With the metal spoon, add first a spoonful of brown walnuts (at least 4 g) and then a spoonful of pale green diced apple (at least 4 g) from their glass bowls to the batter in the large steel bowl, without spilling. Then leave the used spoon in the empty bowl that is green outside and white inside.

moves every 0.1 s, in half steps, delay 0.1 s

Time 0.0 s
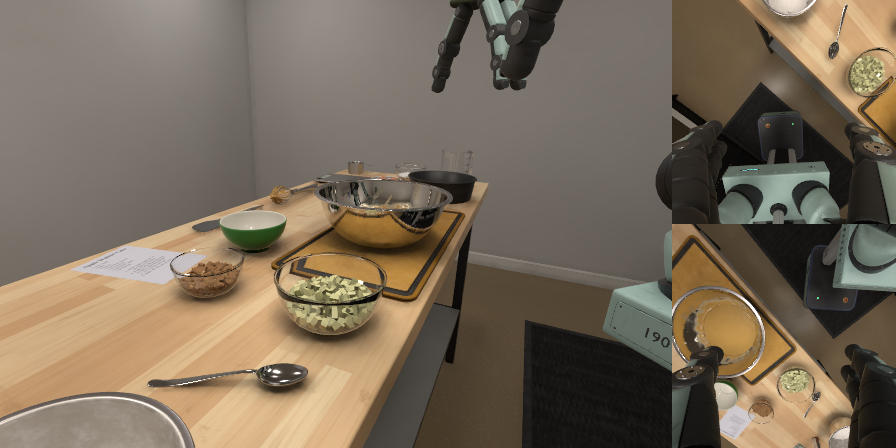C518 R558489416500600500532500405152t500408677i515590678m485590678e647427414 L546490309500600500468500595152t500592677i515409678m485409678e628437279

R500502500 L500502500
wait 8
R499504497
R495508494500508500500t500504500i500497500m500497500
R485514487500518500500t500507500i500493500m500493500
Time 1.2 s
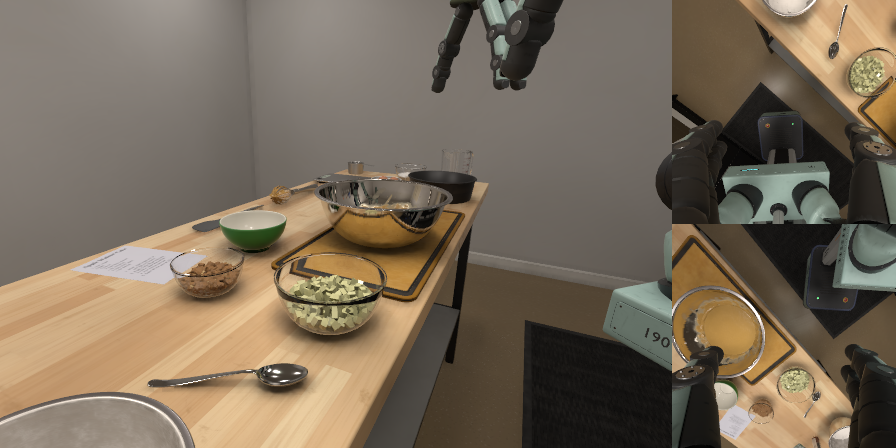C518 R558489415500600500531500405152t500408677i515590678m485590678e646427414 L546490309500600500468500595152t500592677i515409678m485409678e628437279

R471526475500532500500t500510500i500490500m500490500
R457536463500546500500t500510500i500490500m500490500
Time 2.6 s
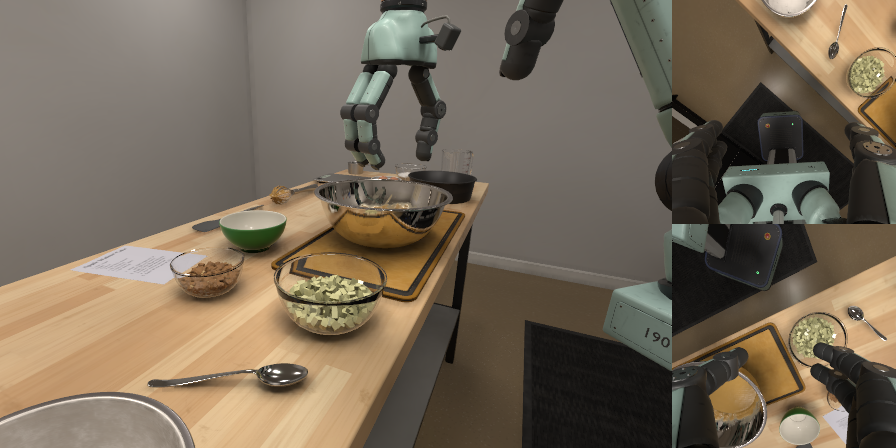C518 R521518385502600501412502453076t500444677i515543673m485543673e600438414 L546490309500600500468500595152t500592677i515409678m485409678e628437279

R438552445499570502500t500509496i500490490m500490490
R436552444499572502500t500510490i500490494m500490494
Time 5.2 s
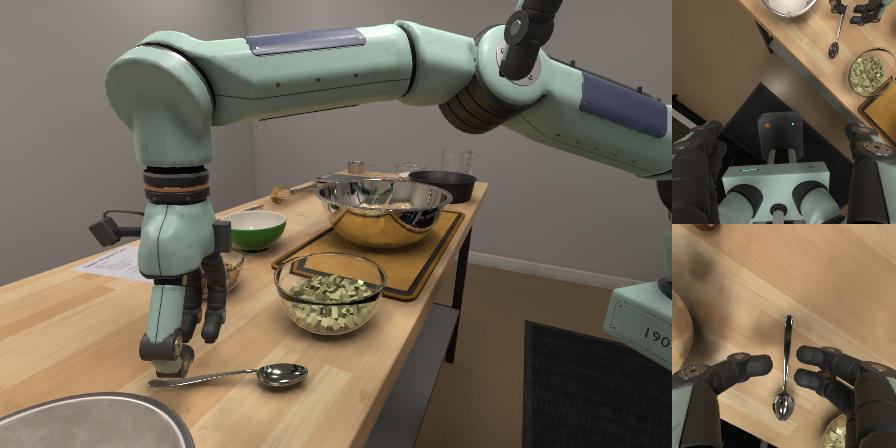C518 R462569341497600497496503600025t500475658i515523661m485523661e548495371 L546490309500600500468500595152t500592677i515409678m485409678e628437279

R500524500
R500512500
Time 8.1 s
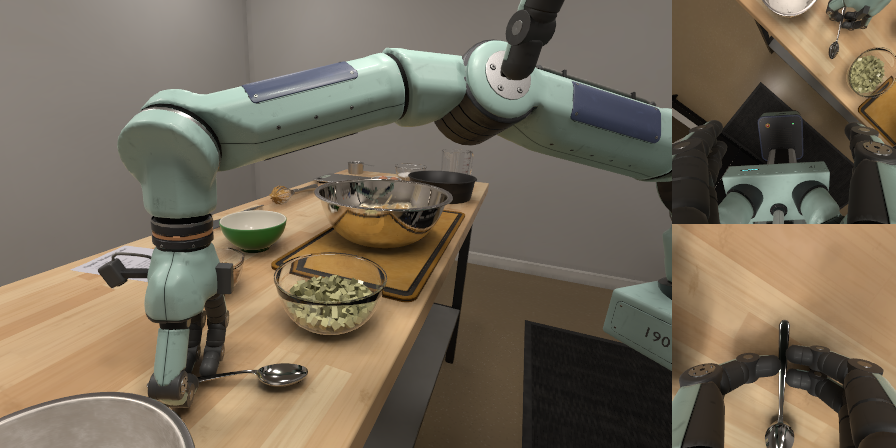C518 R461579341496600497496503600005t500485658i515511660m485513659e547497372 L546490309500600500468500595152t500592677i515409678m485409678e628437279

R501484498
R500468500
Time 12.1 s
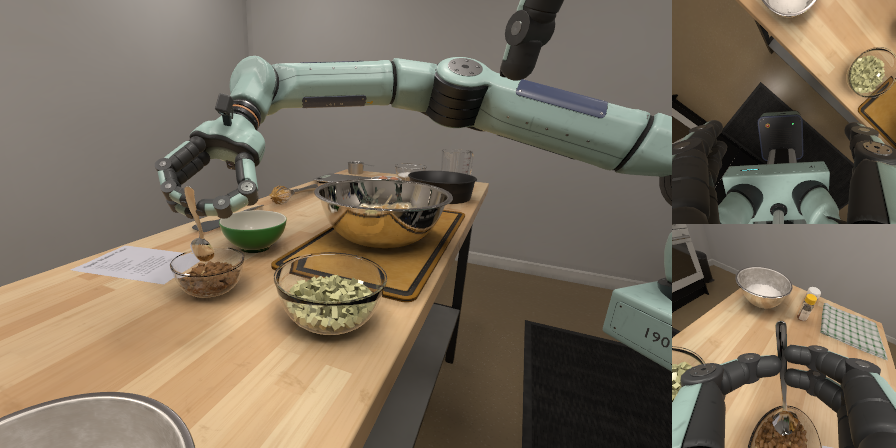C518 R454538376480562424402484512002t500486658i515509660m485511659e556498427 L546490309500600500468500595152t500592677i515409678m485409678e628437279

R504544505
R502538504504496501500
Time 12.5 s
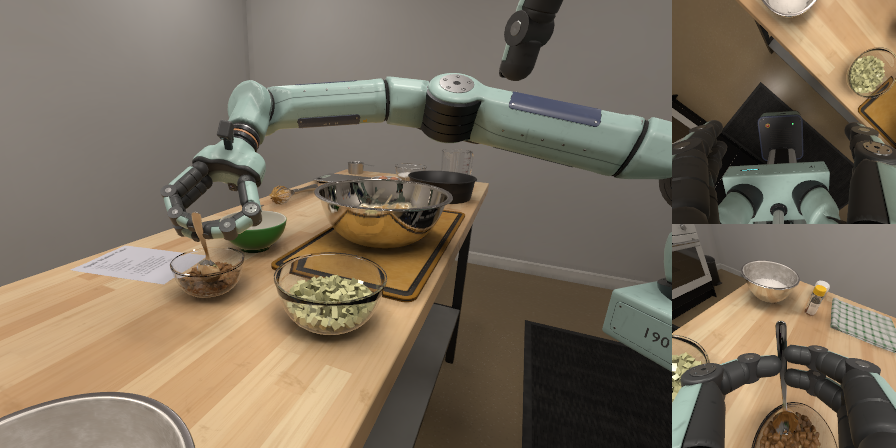C518 R454547377484562423401486509002t500486658i515509660m485511659e554502426 L546490309500600500468500595152t500592677i515409678m485409678e628437279

R509534501522490508500e503486499
R509532501526486508500e501486491
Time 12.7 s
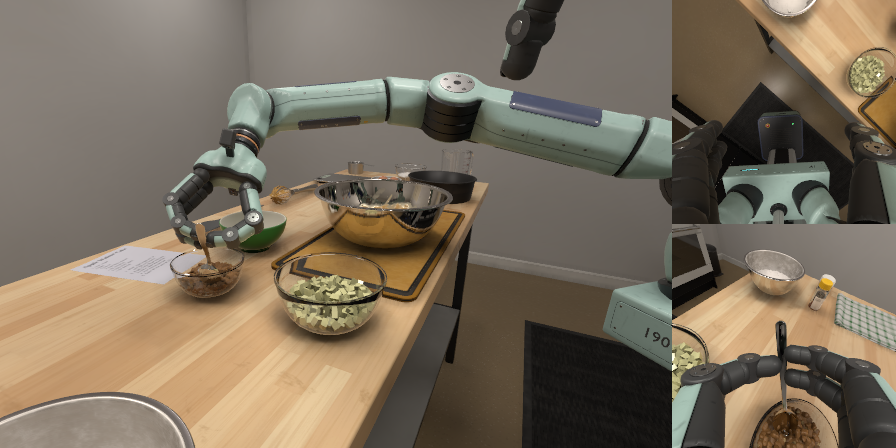C518 R455550377485567427402483504002t500486658i515509660m485511659e555500426 L546490309500600500468500595152t500592677i515409678m485409678e628437279

R511530502529484508500
R509530504532480507500
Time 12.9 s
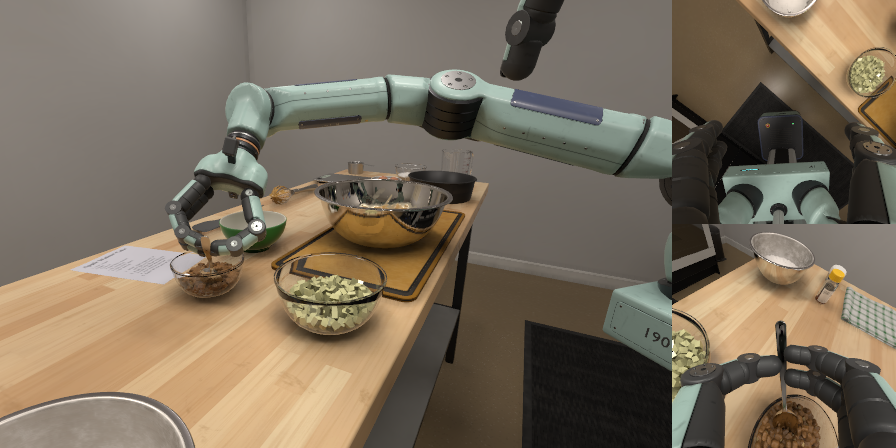C518 R456554377487573433402479497002t500486658i515509660m485511659e554499425 L546490309500600500468500595152t500592677i515409678m485409678e628437279

R509530508533478505500
R506528509532478503500
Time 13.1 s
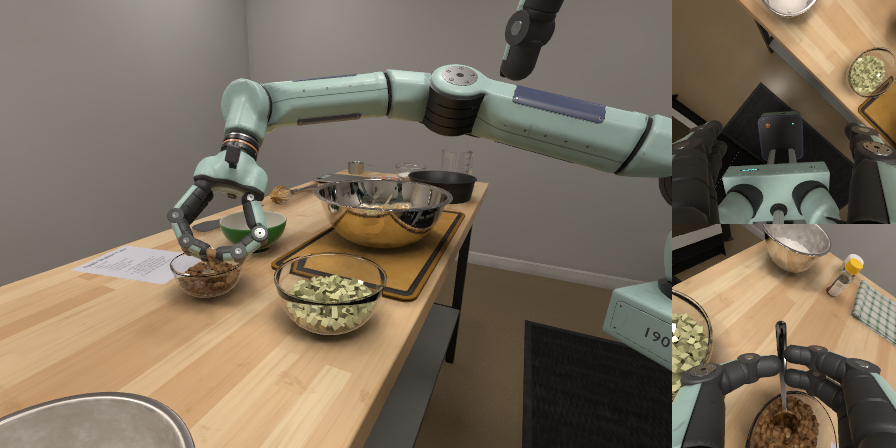C518 R457557378489580441403478487002t500486658i515509660m485511659e553498421 L546490309500600500468500595152t500592677i515409678m485409678e628437279

R505524511532478503500
R505520511532478503500
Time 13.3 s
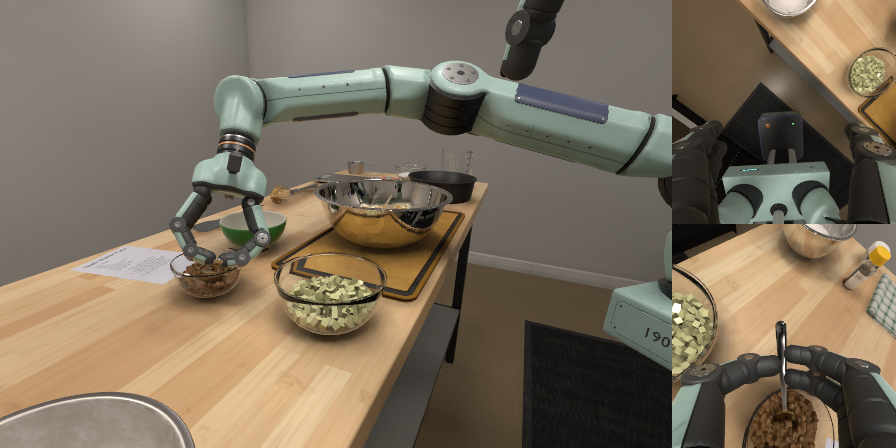C518 R458560379493586450405479477002t500486658i515509660m485511659e551498416 L546490309500600500468500595152t500592677i515409678m485409678e628437279

R504514512535478502500
R505510511535480502500
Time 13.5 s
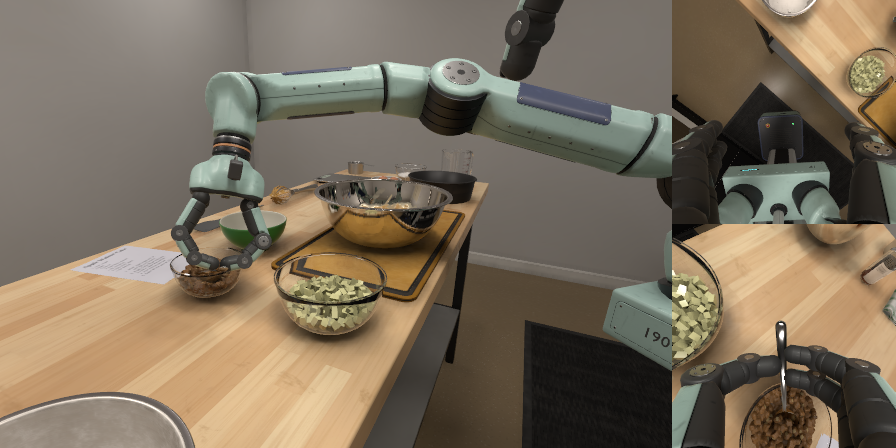C518 R458562381495592460407481467002t500486658i515509660m485511659e550497411 L546490309500600500468500595152t500592677i515409678m485409678e628437279

R509506504535480505500
R514506500534480507500
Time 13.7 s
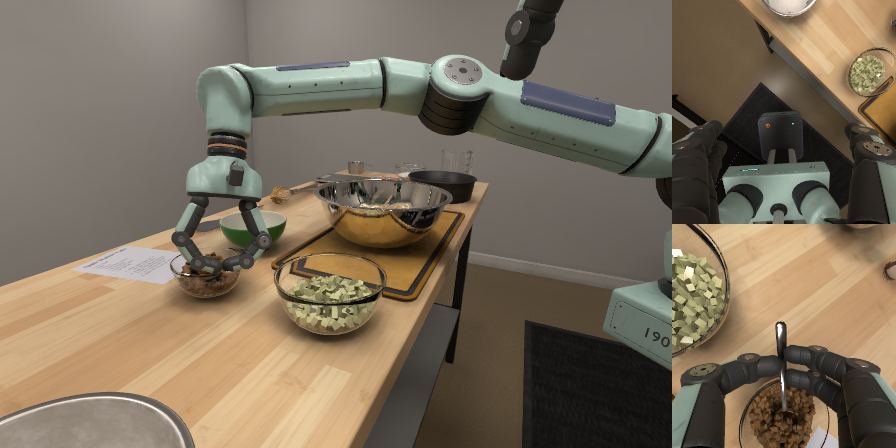C518 R459563382497596471410485458002t500486658i515509660m485511659e550494408 L546490309500600500468500595152t500592677i515409678m485409678e628437279

R518506495534482507500
R520510492533484508500
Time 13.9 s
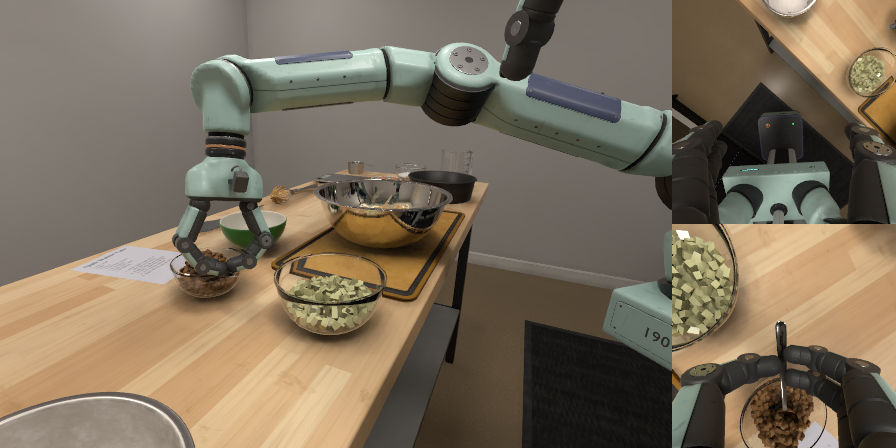C518 R461563383496599483414488450002t500486658i515509660m485511659e551489406 L546490309500600500468500595152t500592677i515409678m485409678e628437279

R520510492531484514500
R522506493528484519500
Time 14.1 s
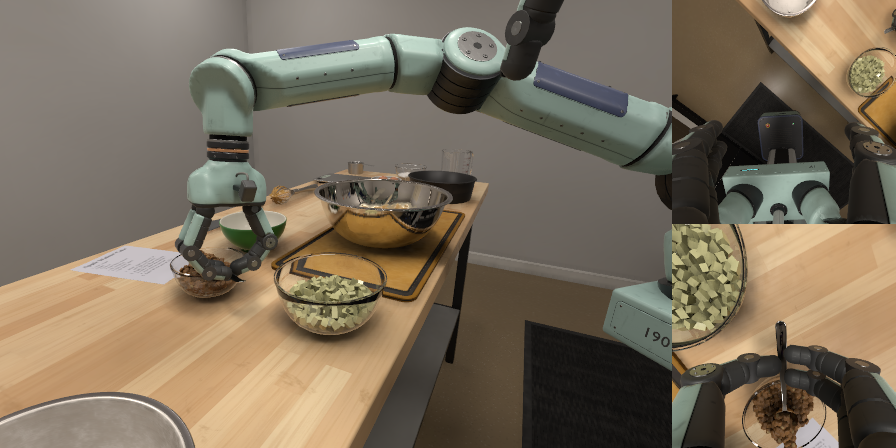C518 R462564382494600495417492444002t500486658i515509660m485511659e554483406 L546490309500600500468500595152t500592677i515409678m485409678e628437279

R521498498525486520500e534440514
R518492498519488518500e531450512
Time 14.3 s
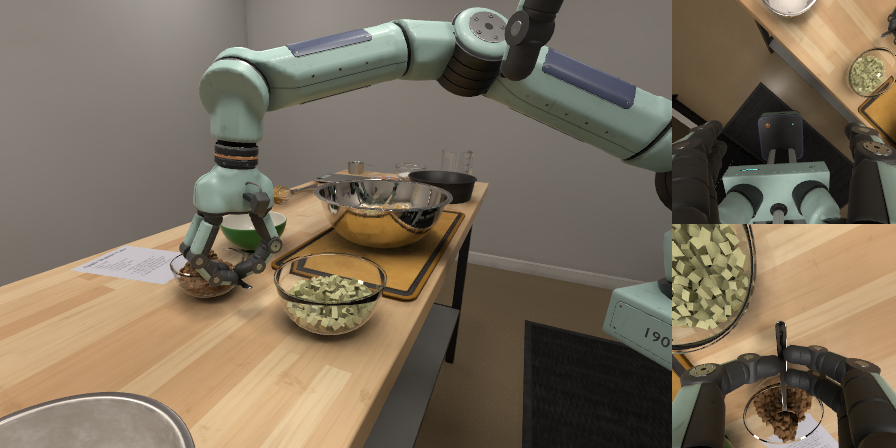C518 R465564382486599504421492439002t500486658i515509660m485511659e557477407 L546490309500600500468500595152t500592677i515409678m485409678e628437279

R511488498511492512500
R507490497505498506500
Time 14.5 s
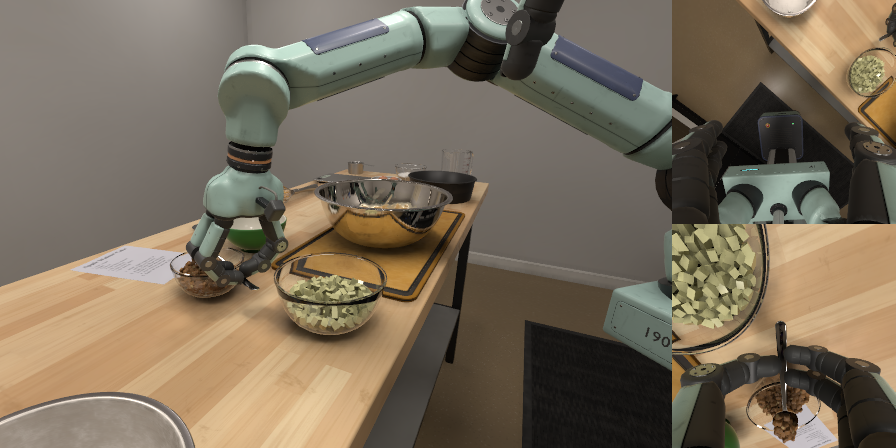C518 R466563382480598510425491435002t500486658i515509660m485511659e560473408 L546490309500600500468500595152t500592677i515409678m485409678e628437279

R503494499502500501500
hold
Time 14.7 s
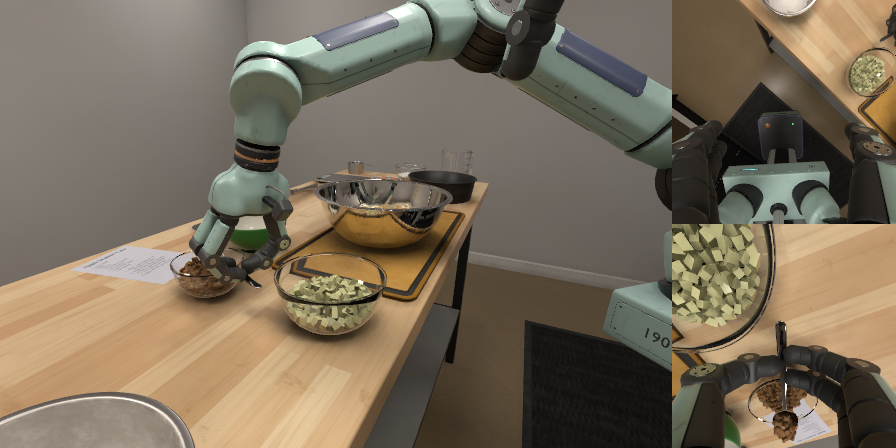C518 R466562382478597511425491435002t500486658i515509660m485511659e560472408 L546490309500600500468500595152t500592677i515409678m485409678e628437279

R500502500
hold
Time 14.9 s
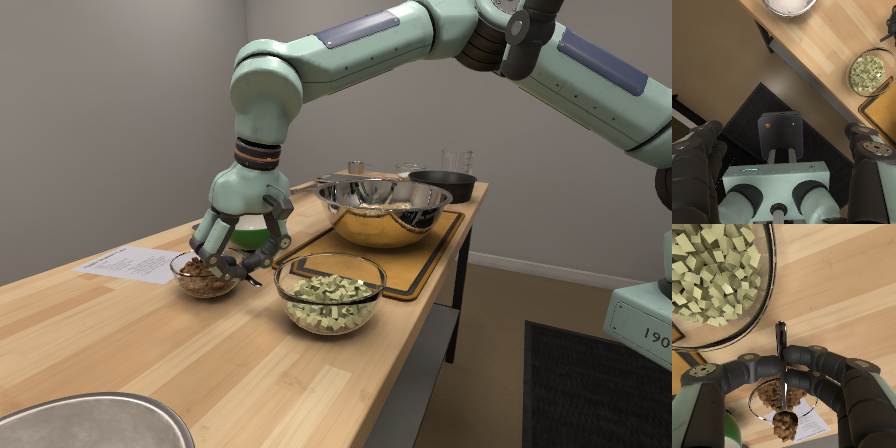C518 R466562382479597511425491434002t500486658i515509660m485511659e560472408 L546490309500600500468500595152t500592677i515409678m485409678e628437279

hold
hold
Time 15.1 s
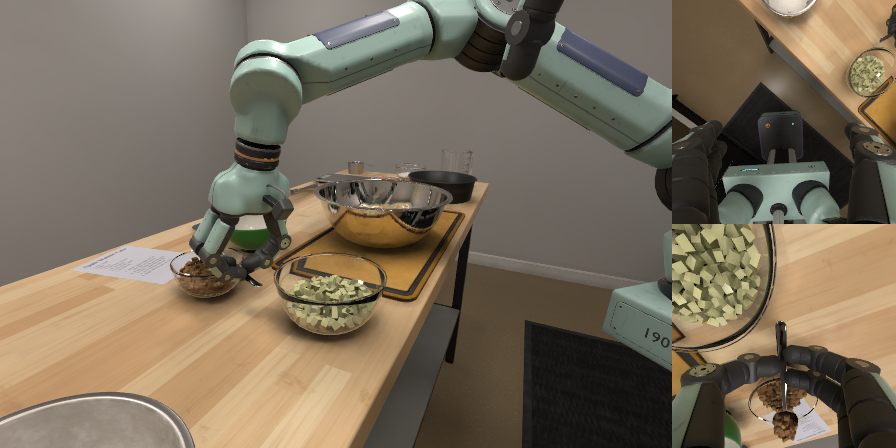C518 R466562382479597511425491434002t500486658i515509660m485511659e560472408 L546490309500600500468500595152t500592677i515409678m485409678e628437279

R502494501
R504486505500504500500
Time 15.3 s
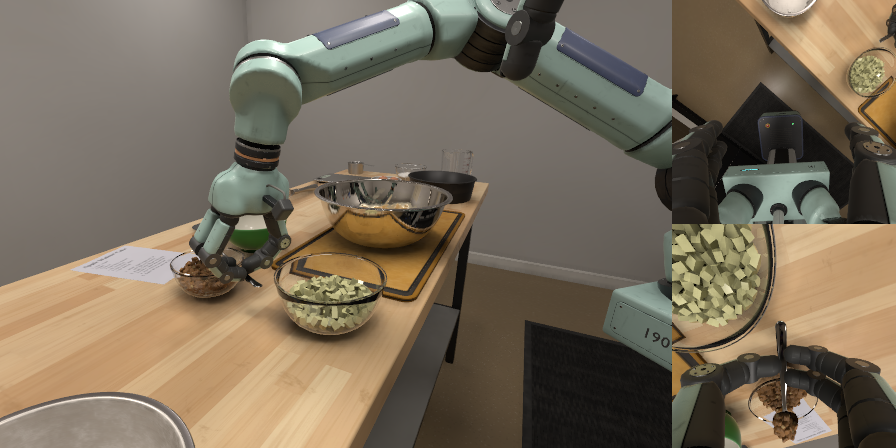C518 R466562382479597511425491434002t500486658i515509660m485511659e560472408 L546490309500600500468500595152t500592677i515409678m485409678e628437279

R511474512500510500500
R519468522501516498500
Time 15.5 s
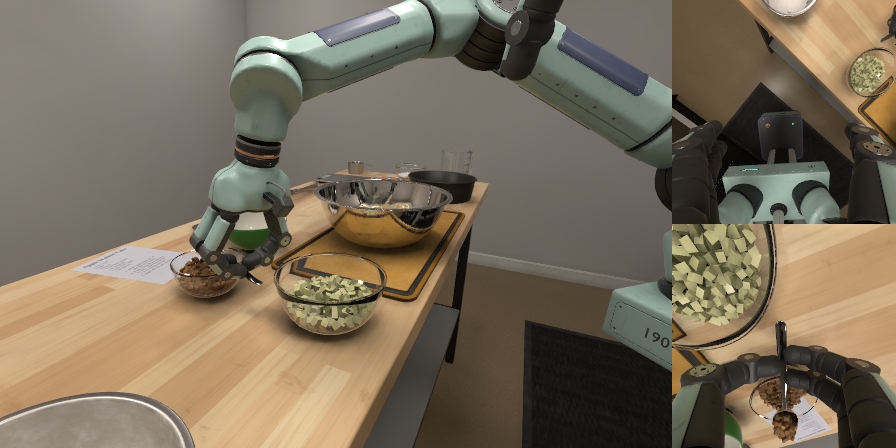C518 R467560382479597511424491436002t500486658i515509660m485511659e561470408 L546490309500600500468500595152t500592677i515409678m485409678e628437279

R528464534501524498500
R537466542501530498500
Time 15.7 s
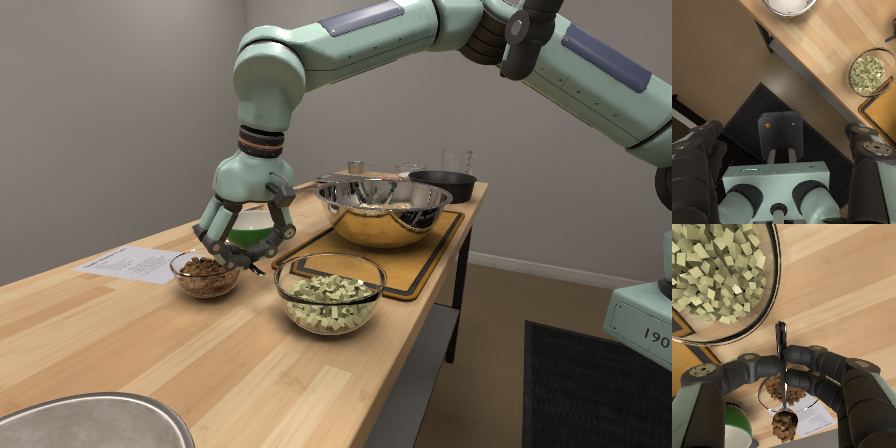C518 R469556385480597513420491441002t500486658i515509660m485511659e564467409 L546490309500600500468500595152t500592677i515409678m485409678e628437279

R544472549502534497500
R547478552502536497500
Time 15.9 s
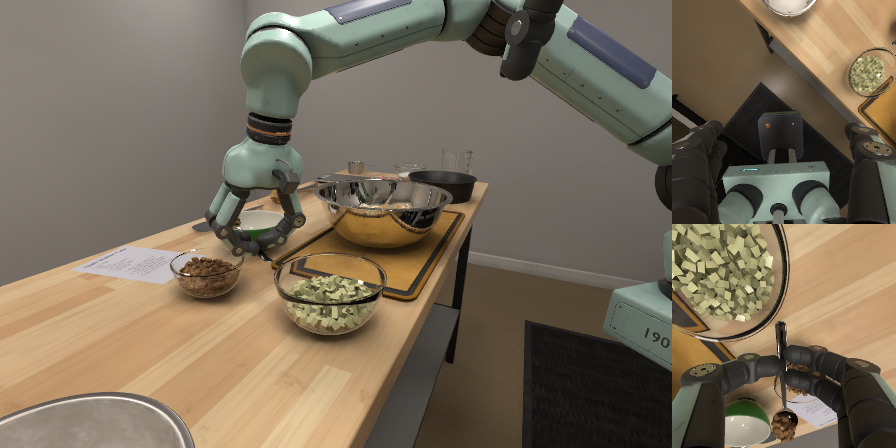C518 R473552390482597515413492451002t500486658i515509660m485511659e567463410 L546490309500600500468500595152t500592677i515409678m485409678e628437279

R546482549502538497500
R548484547501538496500
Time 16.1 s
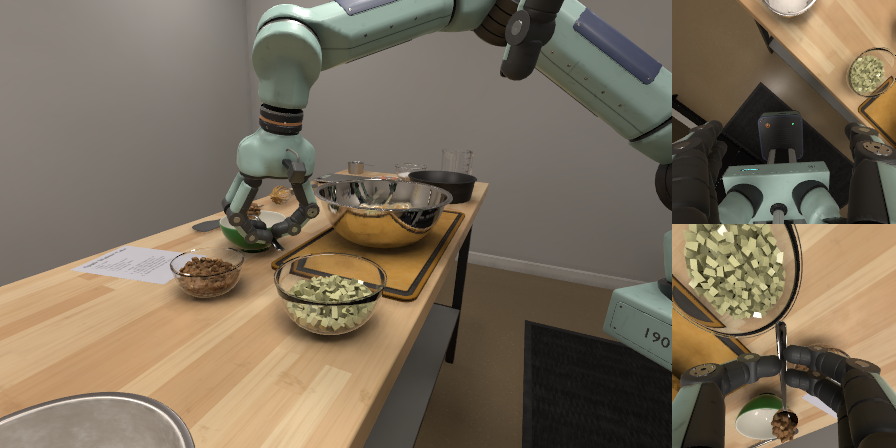C518 R478550395485597518407493463002t500486658i515509660m485511659e571460412 L546490309500600500468500595152t500592677i515409678m485409678e628437279

R550484544501538496500
R551484542502538494500
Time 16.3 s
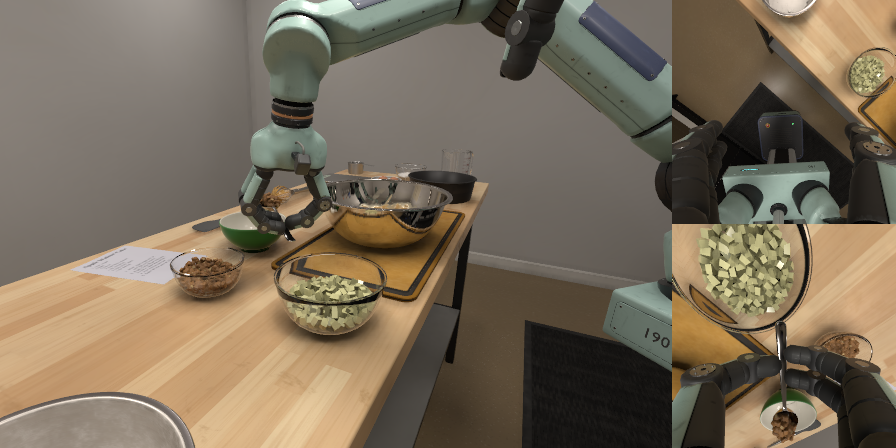C518 R484548400489598519403494476002t500486658i515509660m485511659e574457413 L546490309500600500468500595152t500592677i515409678m485409678e628437279

R552484538502538494500e526480515
R550484537501538496500
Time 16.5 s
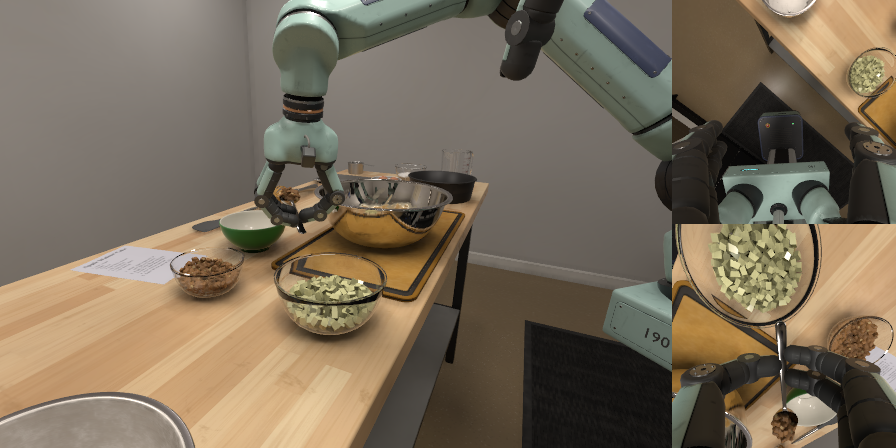C518 R489546405494598521401496490002t500486658i515509660m485511659e576455415 L546490309500600500468500595152t500592677i515409678m485409678e628437279

R551486535501538496500
R552488533501538496500
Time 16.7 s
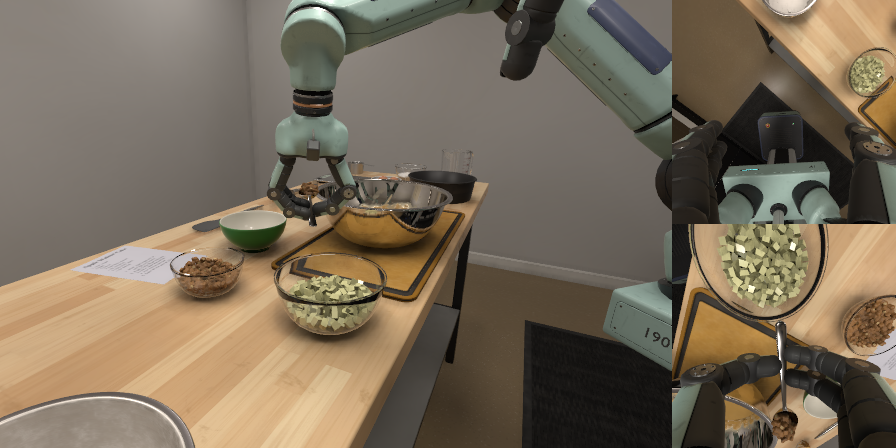C518 R495545409498598522400497504002t500486658i515509660m485511659e579453417 L546490309500600500468500595152t500592677i515409678m485409678e628437279

R553492529501538496500
R550498530498536496500
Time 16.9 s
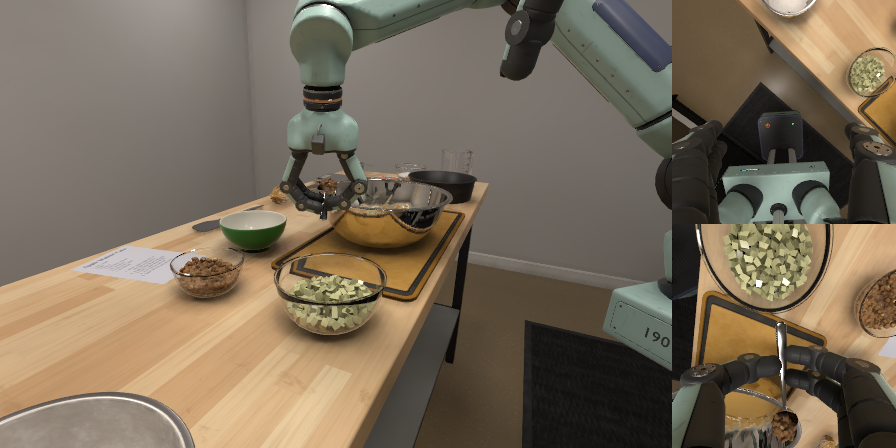C518 R500543412502598522402498518002t500486658i515509660m485511659e582451417 L546490309500600500468500595152t500592677i515409678m485409678e628437279

R547500527495534497500
R543498529491530499500
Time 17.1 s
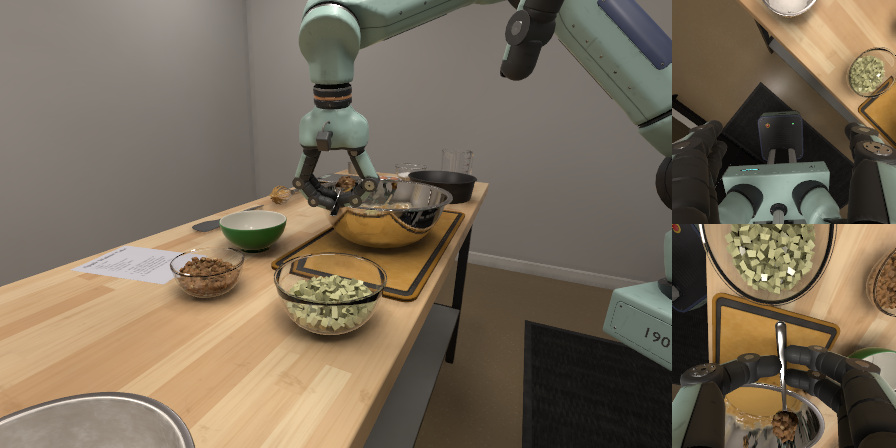C518 R506543415506598520405500531002t500486658i515509660m485511659e585449419 L546490309500600500468500595152t500592677i515409678m485409678e628437279

R536494532484522501500
R530490538478516504500
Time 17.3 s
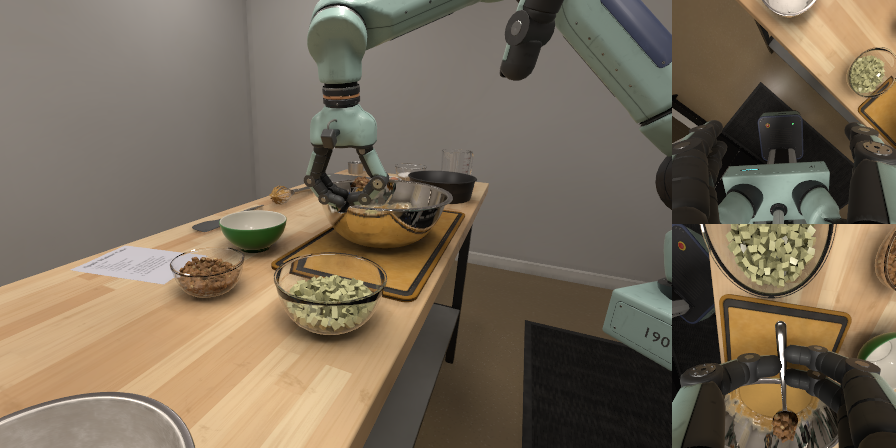C518 R510543418508599515409501540002t500486658i515509660m485511659e589447421 L546490309500600500468500595152t500592677i515409678m485409678e628437279

R526484540470508508500
R520480541462504513500
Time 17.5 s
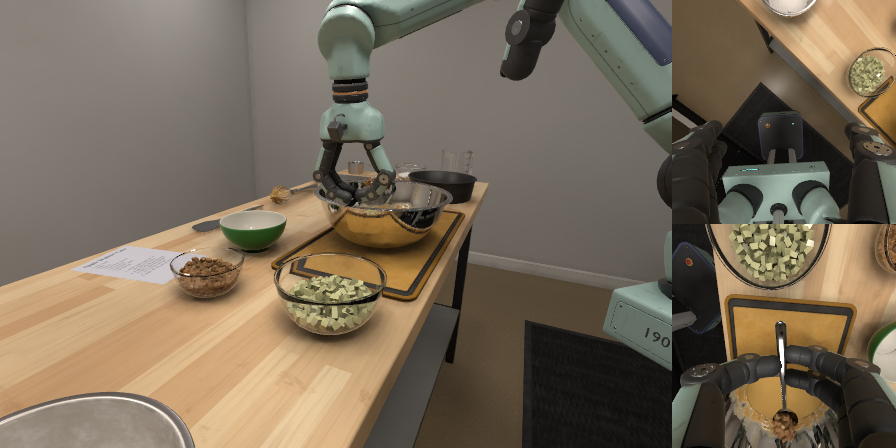C518 R513541422506600506411503545002t500486658i515509660m485511659e595445425 L546490309500600500468500595152t500592677i515409678m485409678e628437279

R517476539454500517500
R516478540451500518500
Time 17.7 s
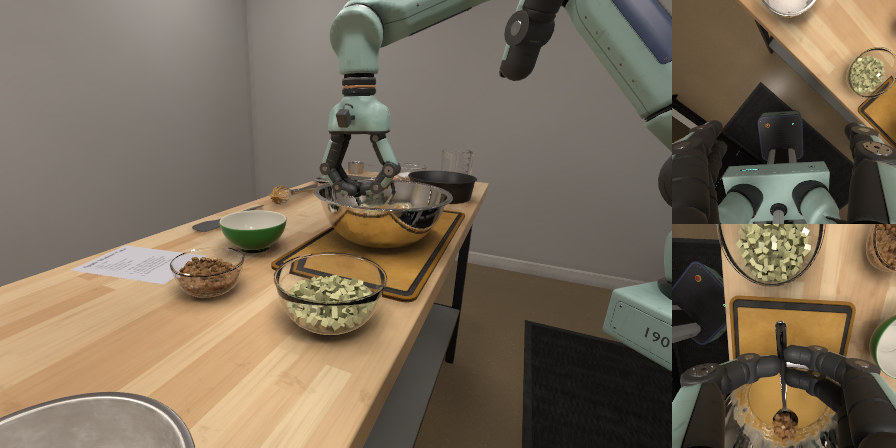C518 R515539425501600492411505545002t500486658i515509660m485511659e601443428 L546490309500600500468500595152t500592677i515409678m485409678e628437279

R515478542450500519500
R515478542448500520500
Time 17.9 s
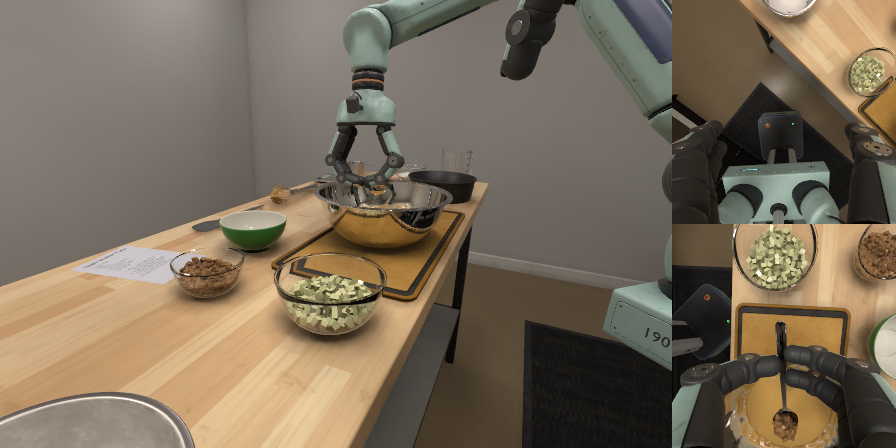C518 R517536429494596474410506544002t500486658i515509660m485511659e605443432 L546490309500600500468500595152t500592677i515409678m485409678e628437279

R515476542446500521500
R517480543446500521500
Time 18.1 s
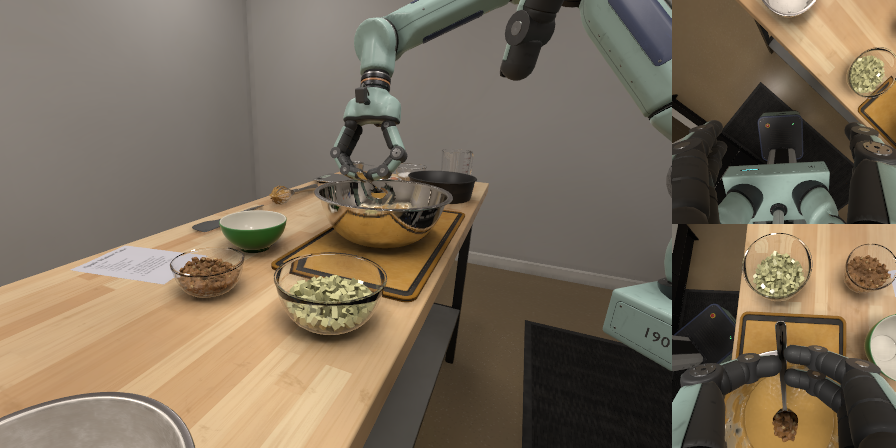C518 R518533433487589457410508543002t500486658i515509660m485511659e607445436 L546490309500600500468500595152t500592677i515409678m485409678e628437279

R517484546446500521500
R517486546445500520500e505552571
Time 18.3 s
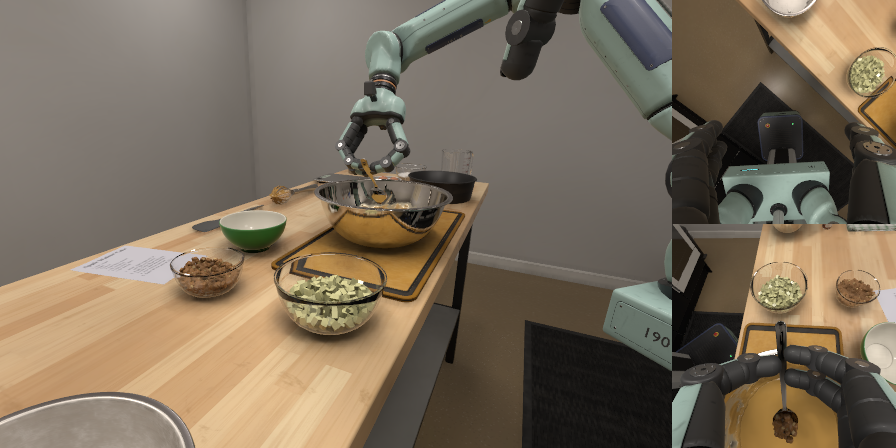C518 R520531437480578441409508541002t500486658i515509660m485511659e608448441 L546490309500600500468500595152t500592677i515409678m485409678e628437279

R518488549446498519500t500503499i500499500
R519492547448498520500
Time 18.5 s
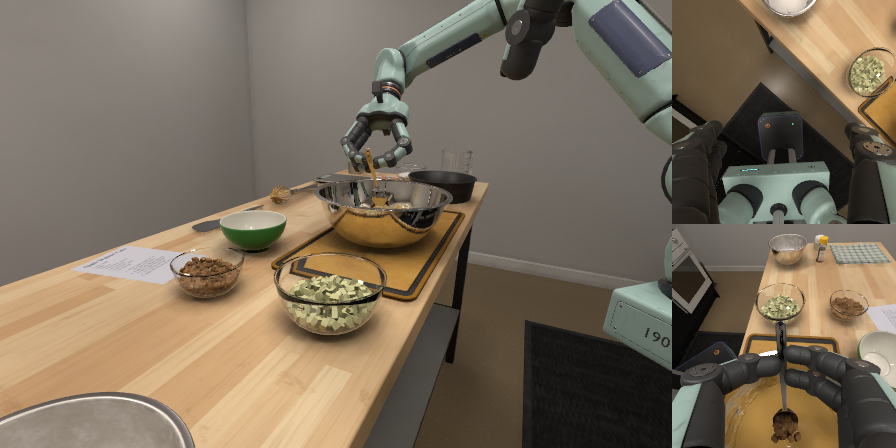C518 R521528442475564427409509540002t500486658i515509660m485511659e608454449 L546490309500600500468500595152t500592677i515409678m485409678e628437279

R516496540454500517500
R513496531462500513500
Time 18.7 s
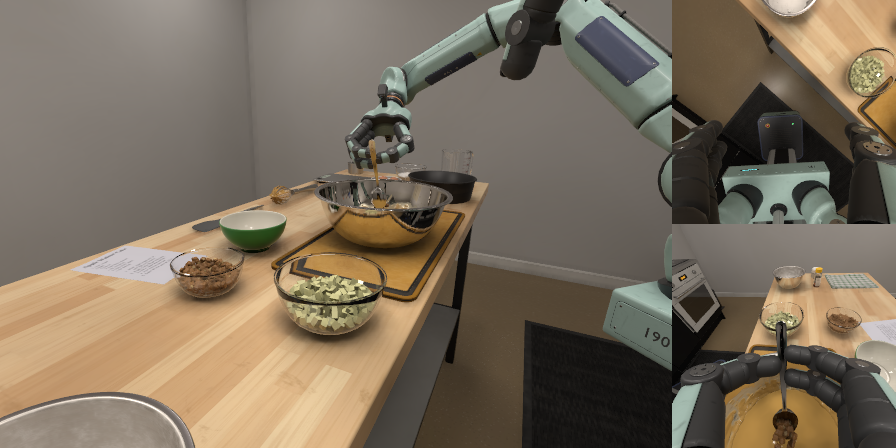C518 R523527446471548417408510538002t500486658i515509660m485511659e609461456 L546490309500600500468500595152t500592677i515409678m485409678e628437279

R510498521474500509500
R505502513484500506500
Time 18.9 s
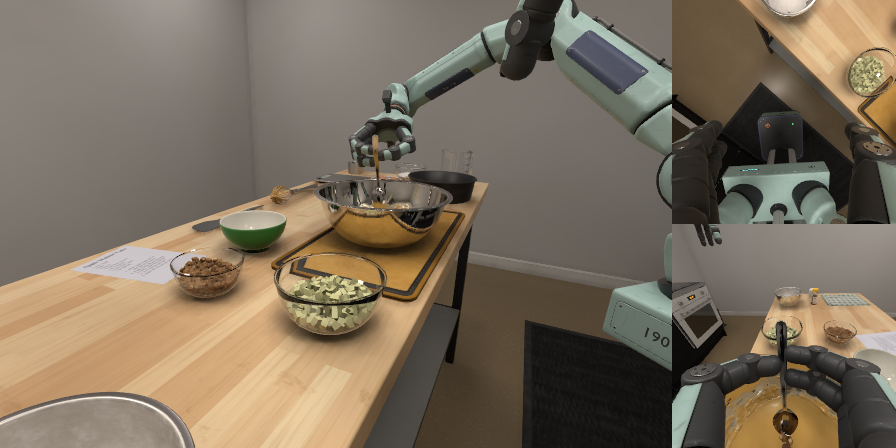C518 R524526450469536412407510537002t500486658i515509660m485511659e609466460 L546490309500600500468500595152t500592677i515409678m485409678e628437279

R504502505
R502502501
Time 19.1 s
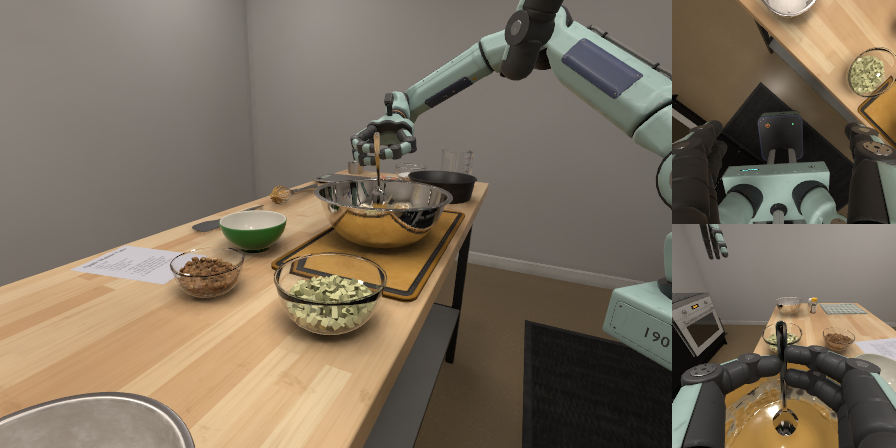C518 R525526451468532411407510536002t500486658i515509660m485511659e609468462 L546490309500600500468500595152t500592677i515409678m485409678e628437279

hold
hold
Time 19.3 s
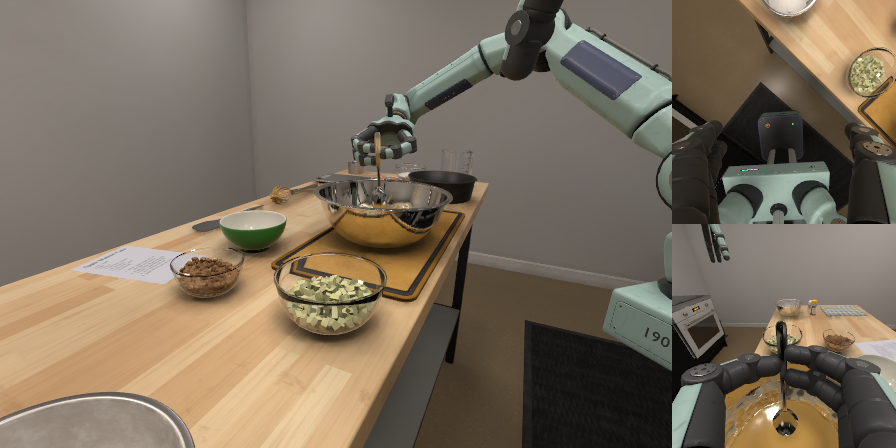C518 R525526451469532411407510536002t500486658i515509660m485511659e609468462 L546490309500600500468500595152t500592677i515409678m485409678e628437279

hold
hold
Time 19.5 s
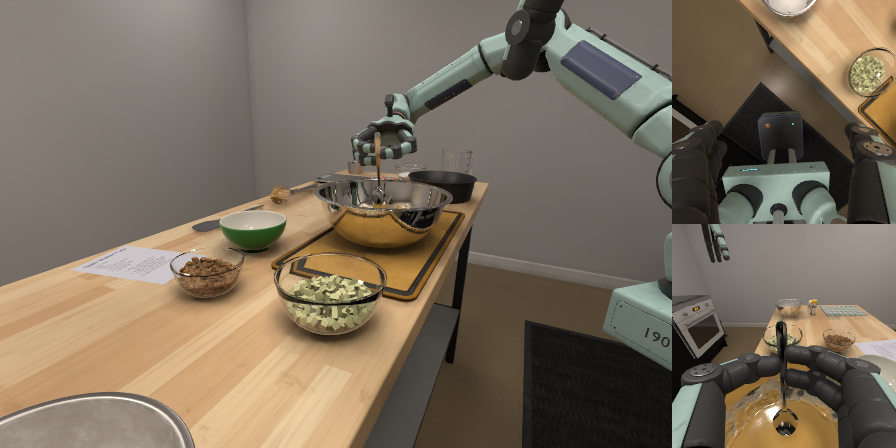C518 R525526451469532410407510536002t500486658i515509660m485511659e609468462 L546490309500600500468500595152t500592677i515409678m485409678e628437279

hold
hold
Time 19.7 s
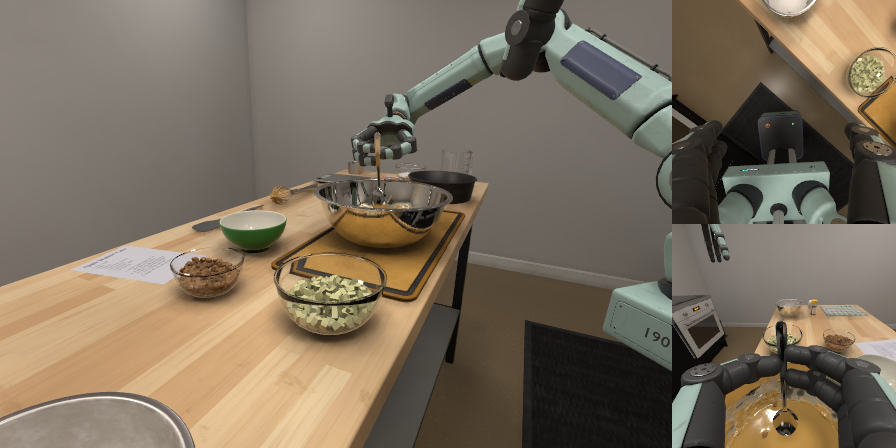C518 R525526451469532410407510536002t500486658i515509660m485511659e609468462 L546490309500600500468500595152t500592677i515409678m485409678e628437279

hold
hold
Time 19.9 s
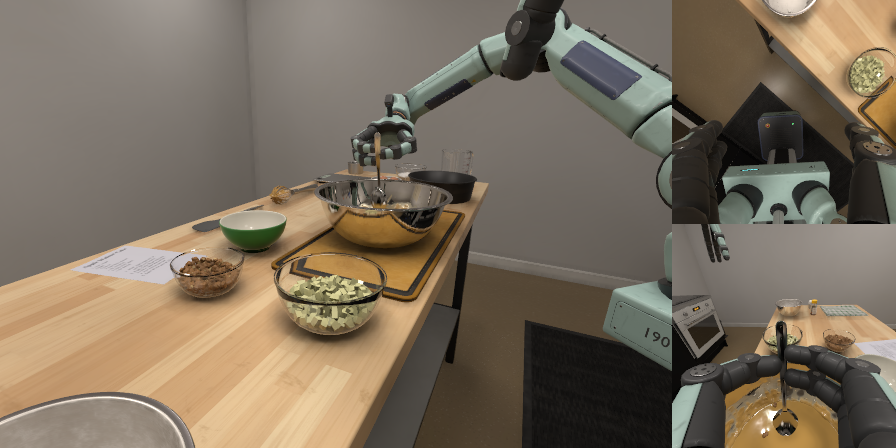C518 R525526451469532410407510536002t500486658i515509660m485511659e609468462 L546490309500600500468500595152t500592677i515409678m485409678e628437279

hold
hold
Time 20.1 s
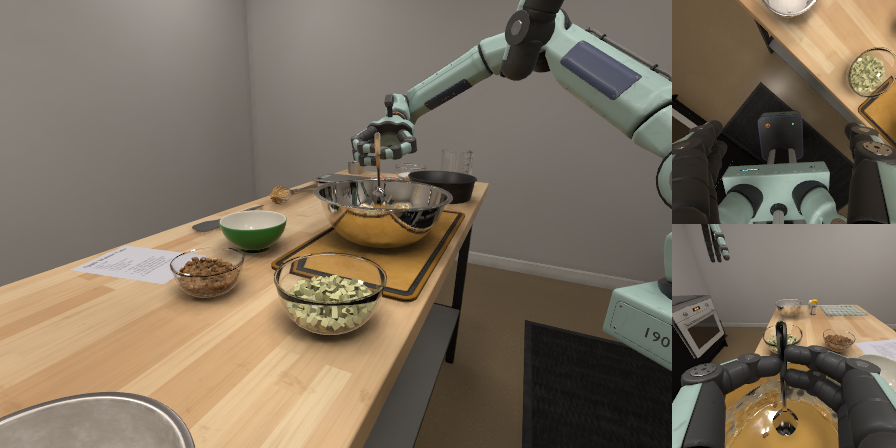C518 R525526451469532410407510536002t500486658i515509660m485511659e609468462 L546490309500600500468500595152t500592677i515409678m485409678e628437279

hold
hold
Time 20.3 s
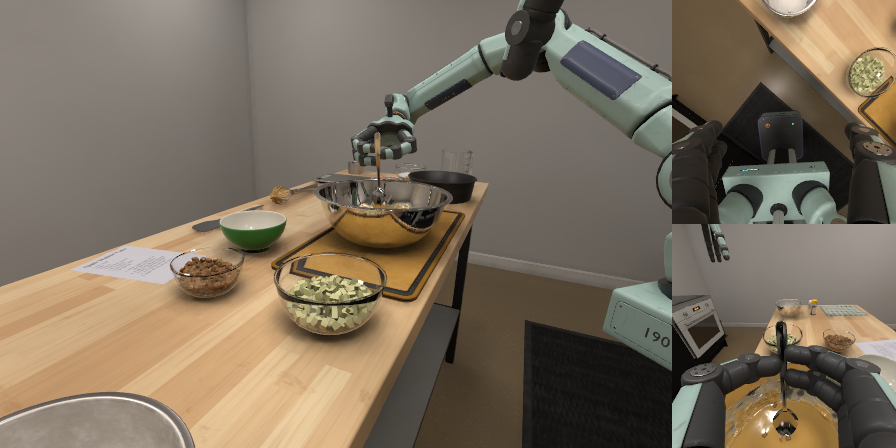C518 R525526451469532410407510536002t500486658i515509660m485511659e609468462 L546490309500600500468500595152t500592677i515409678m485409678e628437279

hold
hold
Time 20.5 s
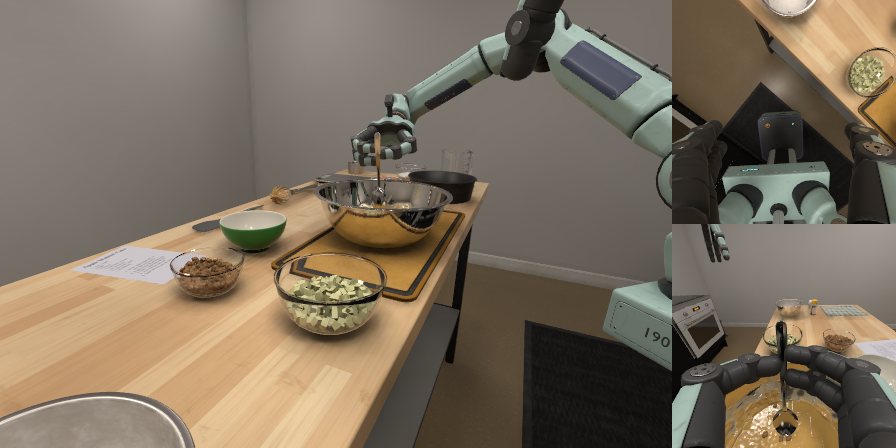C518 R525526451469532410407510536002t500486658i515509660m485511659e609468462 L546490309500600500468500595152t500592677i515409678m485409678e628437279

hold
R496496488
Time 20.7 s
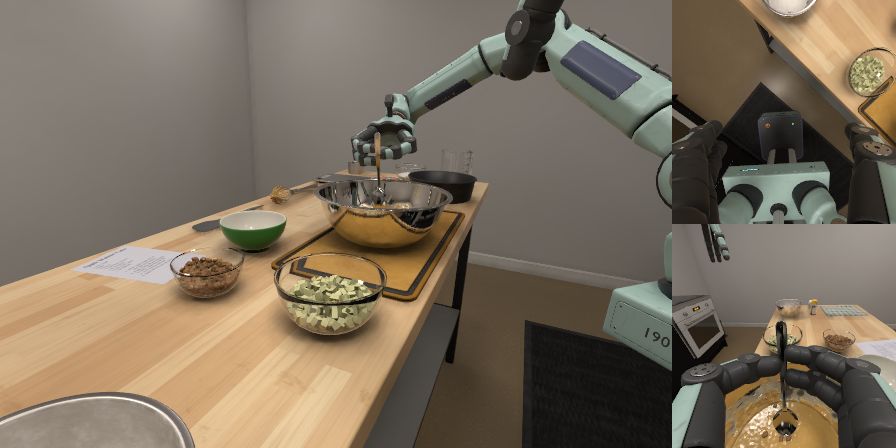C518 R525526451469532410407510536002t500486658i515509660m485511659e609468462 L546490309500600500468500595152t500592677i515409678m485409678e628437279

R489488473503500499500
R479476449506502499500
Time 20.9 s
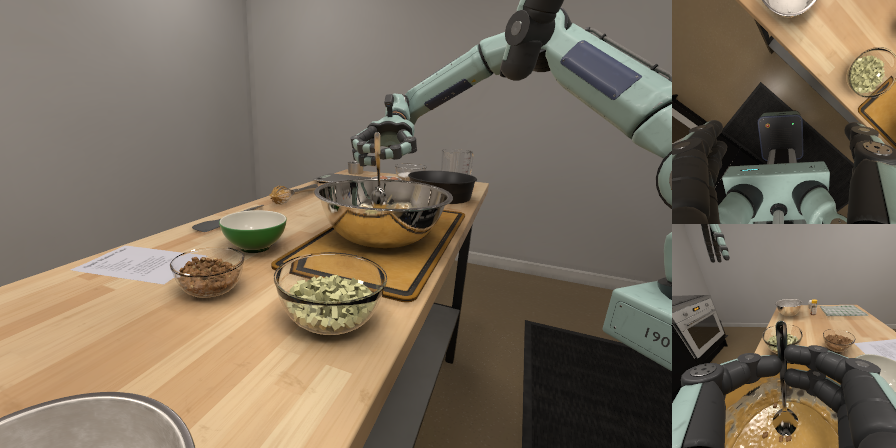C518 R524525449469532411407510536002t500486658i515509660m485511659e609466460 L546490309500600500468500595152t500592677i515409678m485409678e628437279

R473466430508504496500
R467458414511504495500
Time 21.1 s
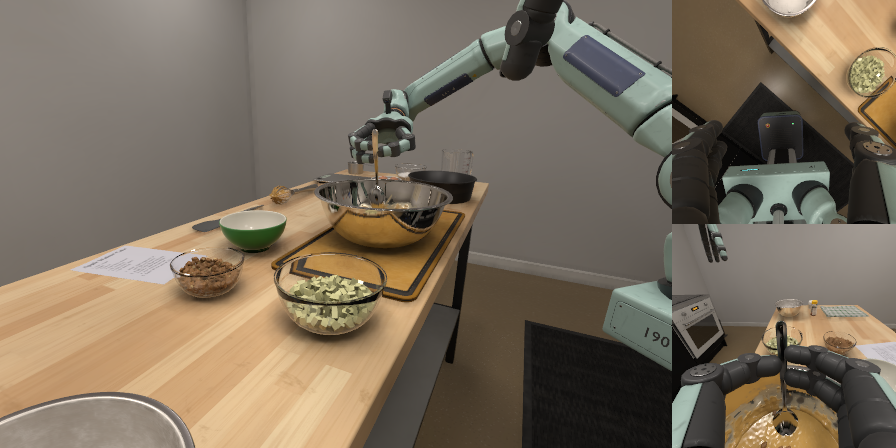C518 R521522443468534412408510537002t500486658i515509660m485511659e609461456 L546490309500600500468500595152t500592677i515409678m485409678e628437279

R463454406512504496500
R460458402512506496500
